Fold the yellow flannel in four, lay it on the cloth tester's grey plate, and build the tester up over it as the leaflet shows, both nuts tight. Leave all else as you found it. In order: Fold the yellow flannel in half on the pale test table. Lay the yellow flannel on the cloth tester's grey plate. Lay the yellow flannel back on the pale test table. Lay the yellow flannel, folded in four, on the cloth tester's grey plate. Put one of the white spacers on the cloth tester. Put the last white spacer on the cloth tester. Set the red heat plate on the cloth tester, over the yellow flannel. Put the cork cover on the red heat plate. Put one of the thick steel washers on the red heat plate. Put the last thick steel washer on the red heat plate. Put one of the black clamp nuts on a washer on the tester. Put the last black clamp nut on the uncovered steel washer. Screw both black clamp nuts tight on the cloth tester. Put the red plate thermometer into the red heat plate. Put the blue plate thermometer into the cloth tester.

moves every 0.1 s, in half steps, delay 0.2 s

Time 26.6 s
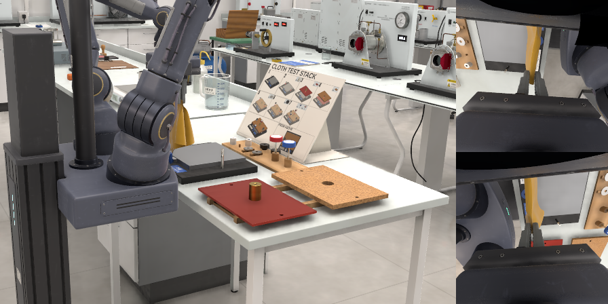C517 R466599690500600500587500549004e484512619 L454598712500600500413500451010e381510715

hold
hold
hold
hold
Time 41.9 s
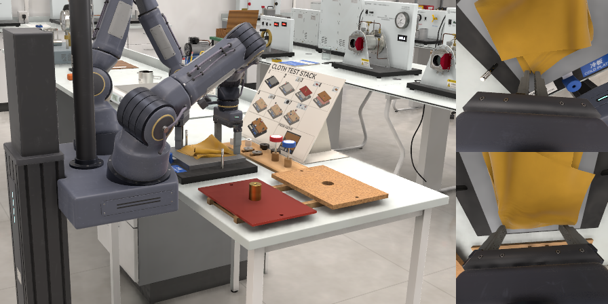C517 R502643723501600499451501587110e510551653 L463641721500600495488495401010e427514722

L505476507502522500500
L510486510502530500500
L510490512504534499500
L511492514504534497500
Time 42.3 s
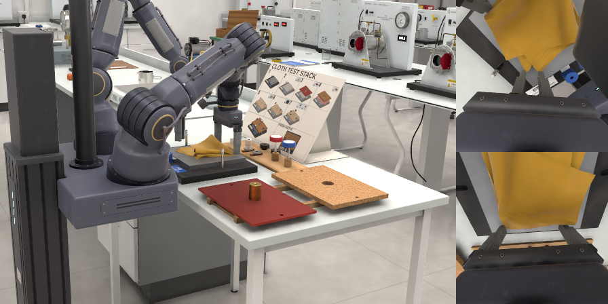C517 R502643723501600499451501587110e510551653 L464635723499600496476496403024e420512722

L511492514502534498500
L511490514502534500500
L510490512504534499500
L510492510504530499500
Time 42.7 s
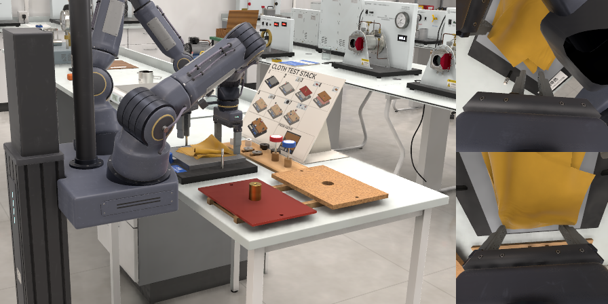C517 R502643723501600499451501587110e510551653 L466634726500600498452498412024e419512724

L508494509502524500500
L505496505502518500500
L502496502
hold
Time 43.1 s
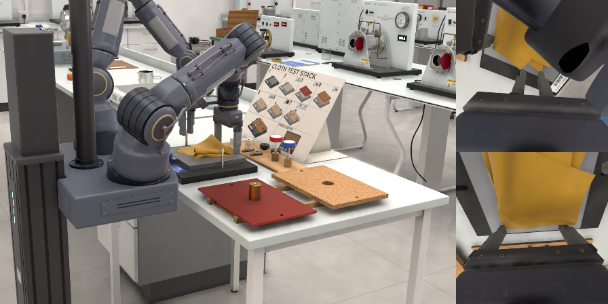C517 R502643723501600499451501587110e510551653 L468632728500600500435500424024e419513725

hold
hold
R500478498
R500452498502502500490
R501432494502508500490
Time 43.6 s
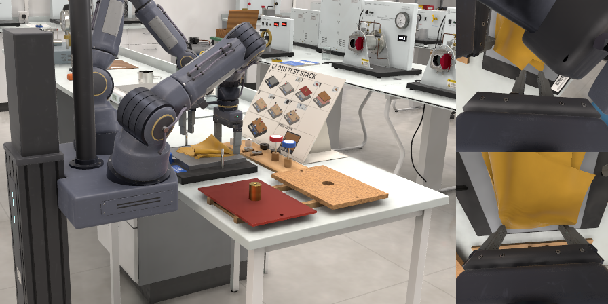C517 R502643723501600499451501587110e510551653 L469632729500600500433500426024e419513725

R503434483502514502460
R503456473500524502460
R505480462500534500460
R505492458500538500460
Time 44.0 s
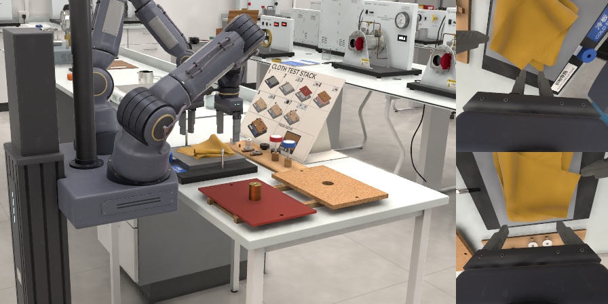C517 R502631722501600500455500589100e509544648 L469632729500600500433500425024e419513725

R505492458500538500460e504480469
R505492460500538500460
R503492463500538500460
R501492461500538500460
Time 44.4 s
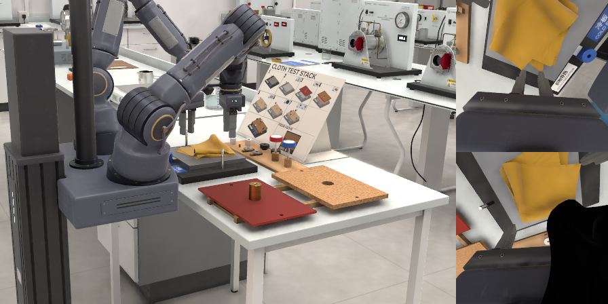C517 R503628714501600500481500598060e509538641 L469632729500600500433500425024e419513725

R497494462500538500460 L500500500500502500500
R490498465500538500471 L503502504500508498500
R482500471500536500500 L507504507500514498500
R476500472500536500500 L515506514500524500500
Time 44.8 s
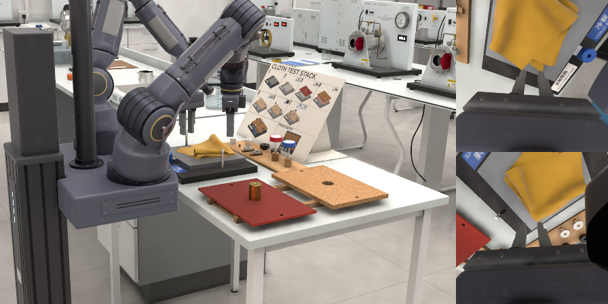C517 R503627706501600500509500600014e508533635 L469632729500600500433500426024e419513725

R475502474500538500500 L519510517500532500500
R477502474500538500500 L520510519500532500500
R475502474500536502500 L517512515500528500500
R476502472500538502500 L512520510500518500500
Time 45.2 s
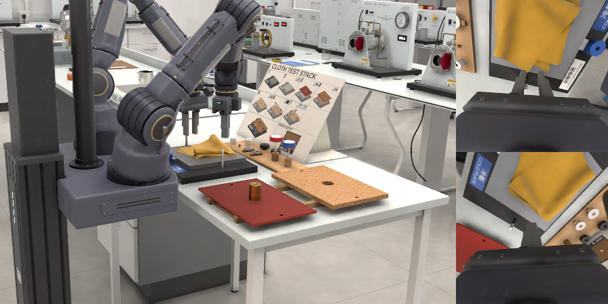C517 R499627700501600500537499593000e505528632 L472634732500600500421500438024e422515728

R476502472500538500500 L507528503500510498500
R475502474500536500500 L500530500
R475502474500534500500 L498530498502500500500
R482500477500528500500 L500522498
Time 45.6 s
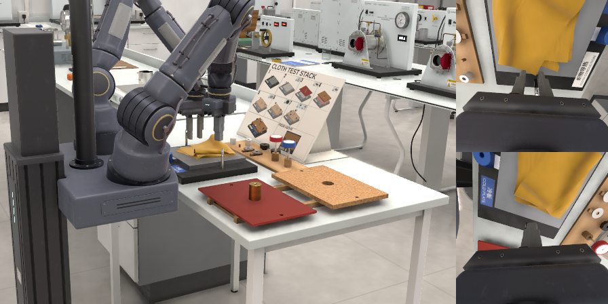C517 R494628695500600500561499579000e501524630 L475638734500600499413500450024e426518731

R487500484500518500500 L500514498
R493500493500510500500 L500506498500500500497
R497500496 L498504498500500500508
hold
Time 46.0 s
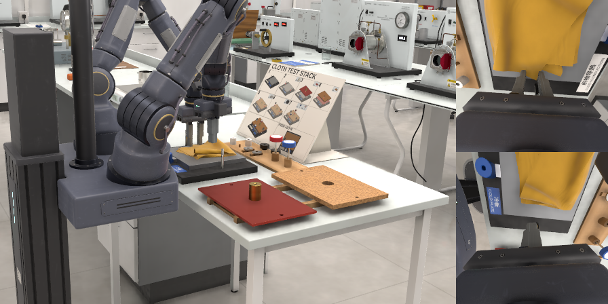C517 R490628690501600501576499565000e497521629 L475643734500600500413500450024e430520732

L500504500500500500510
hold
L495504497500500500490
hold
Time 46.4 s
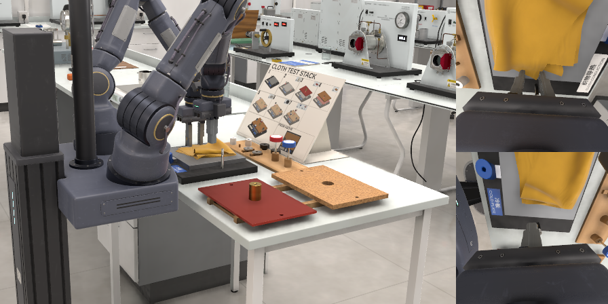C517 R490628690501600500577499564000e497521629 L475643734501600500413500451032e430520732

hold
hold
L498504498500500500497
L496504499500500502490
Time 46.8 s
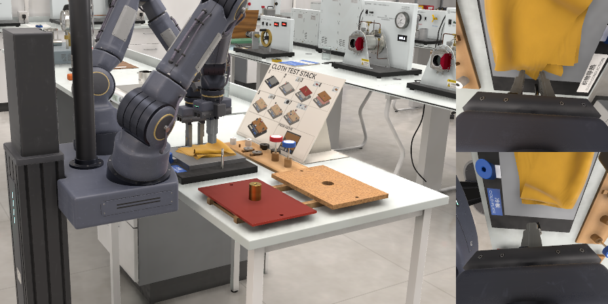C517 R490628690501600500577499564000e497521629 L475643734501600499413500451023e430520732

L491504498
L489504496502500500493
L489504494
L489504494
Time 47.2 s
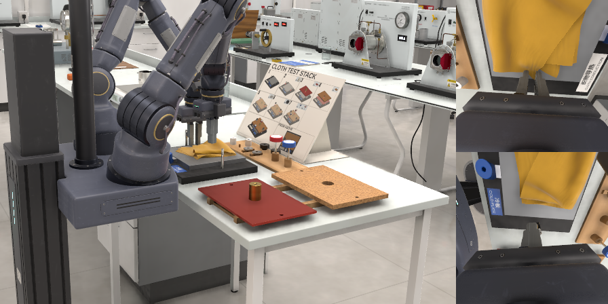C517 R490628690501600500577499564000e497521629 L474643734500600499413500451013e430520732

L487504494
L487504494
hold
L493504495
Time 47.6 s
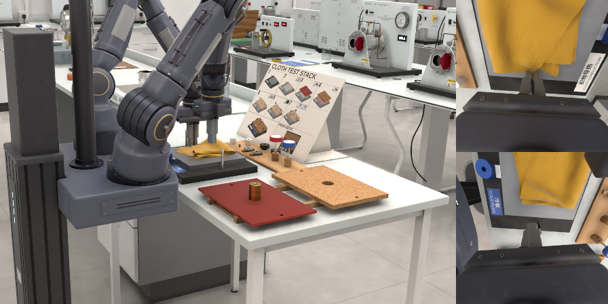C517 R490628690501600500577499564000e497521629 L473643733501600500413501451004e429519731

hold
hold
hold
L495502497498498502500
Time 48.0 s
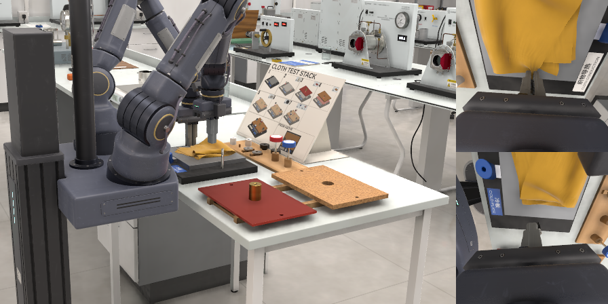C517 R490628690501600500577499564000e497521629 L472643733501600500413501451004e429519731

L495492495
L495482493500496500495
L497476492
L497478494502496500500
hold
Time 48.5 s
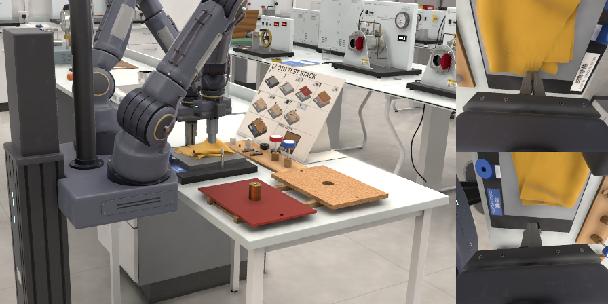C517 R490628690501600500577499564000e497521629 L472641732500600499414500449003e427518731

L500496498500498500500
hold
hold
L504496501500506500536
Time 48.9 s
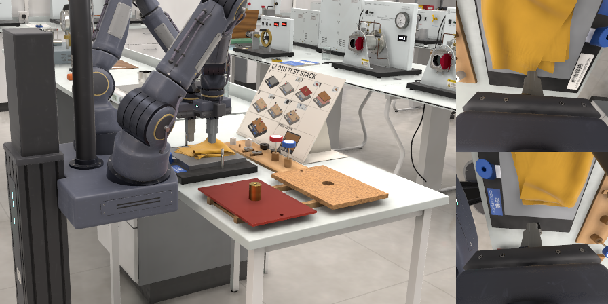C517 R490628690501600500577499564000e497521629 L471639732500600500415500448000e425517729

L511494506500512500500
L514492510500514500500
L514494510500514500500
L511500506500512500500
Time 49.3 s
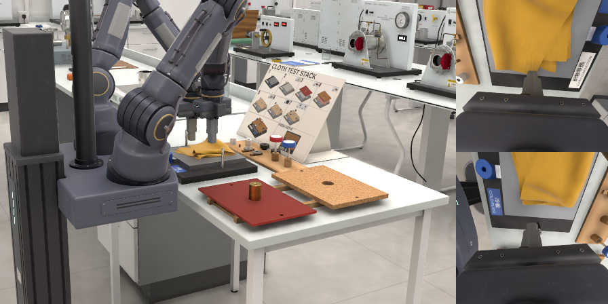C517 R490628690501600500577499564000e497521629 L473638733500600500413500451000e425517730

L509510502500508500500
L504518501
L500524500502502500500
L500522498
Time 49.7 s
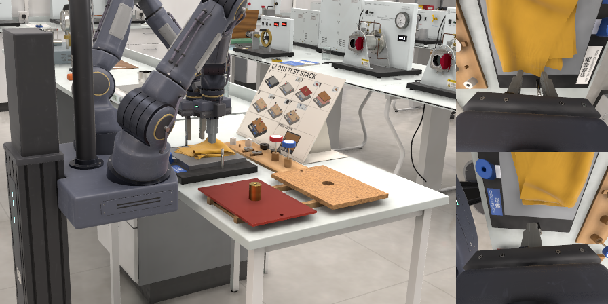C517 R490628690501600500577499564000e497521629 L475639734500600500409500459036e427518732

L500516498
hold
L498504498
hold
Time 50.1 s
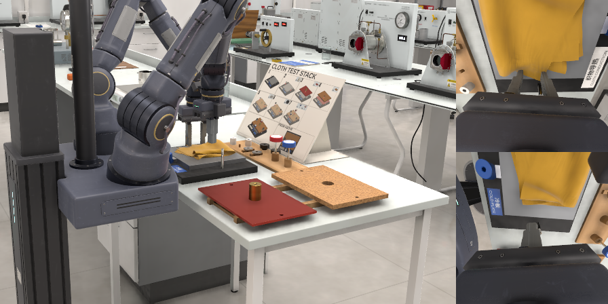C517 R490628690501600500577499564000e497521629 L476643734500600500408500460035e430520732

hold
L498498498
L498494500500498502500
L498494502500494502500
L498498502500490500500
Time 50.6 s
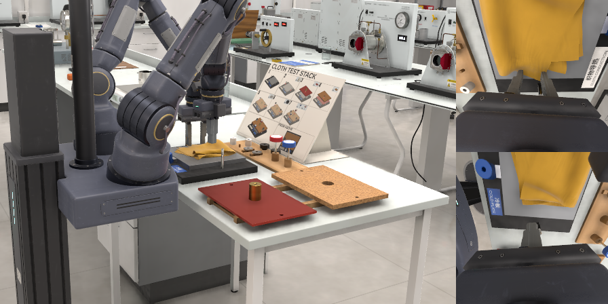C517 R490628690501600500577499564000e497521629 L476643735500600500408500460036e430520732

L498504500500492500500
L500508498
L500506498
hold
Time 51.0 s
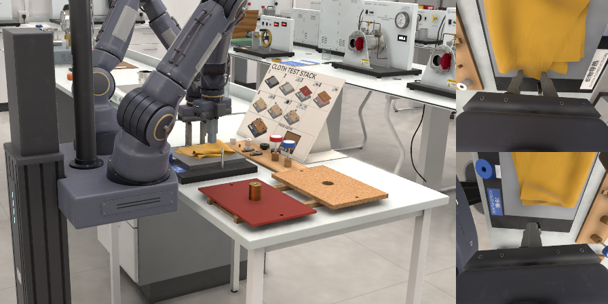C517 R490628690501600500577499564000e497521629 L476643735500600500411500455036e430520732

hold
L498504498498500498490
L497504496497500496490
L495504495498500498490
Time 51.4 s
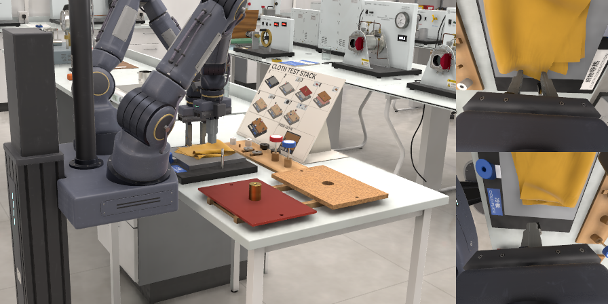C517 R490628690501600500577499564000e497521629 L476643735500600500411500455035e431520732

hold
L493504495500500500490
L493504495500500500490
L493504495500500500490
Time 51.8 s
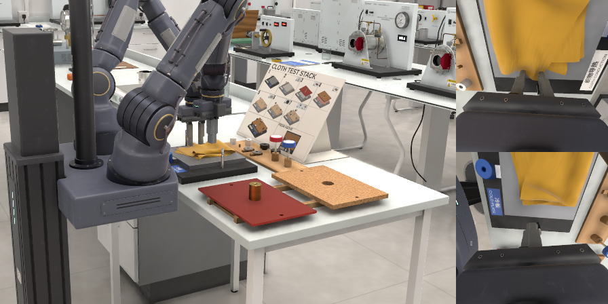C517 R490628690501600500577499564000e497521629 L475643735502600499411501455026e430520733

L493504495500500500490
hold
L498504498500500500492
L498504498500502500492
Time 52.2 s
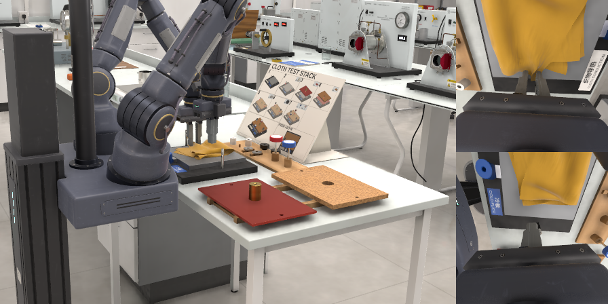C517 R490628690501600500577499564000e497521629 L475643734502600499411501455016e429520733

hold
hold
L498502498
L499494496502498502500
L499486494502496502495
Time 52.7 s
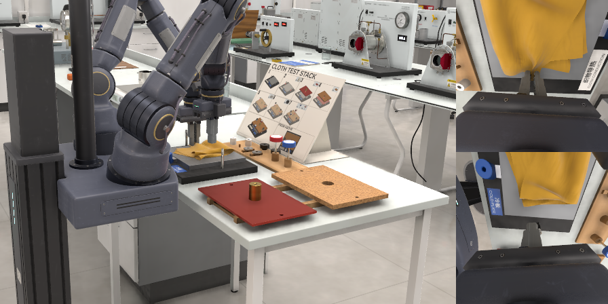C517 R490628690501600500577499564000e497521629 L474643734502600499411501455007e429520733

L499480494502496502500
L497478494500496502500
L499486494500496502500
hold
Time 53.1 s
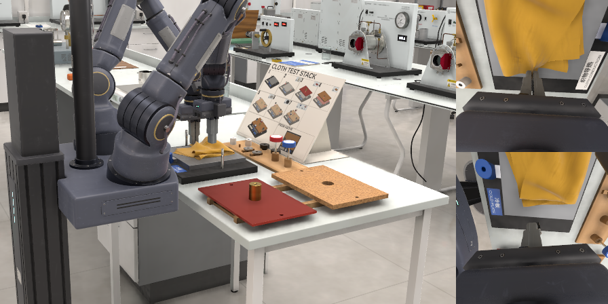C517 R490628690501600500577499564000e497521629 L474641734501600500412501453002e428519731

hold
hold
R483498509500502500534 L511484504495500497500
R469498520500504500500 L521470506488500492500
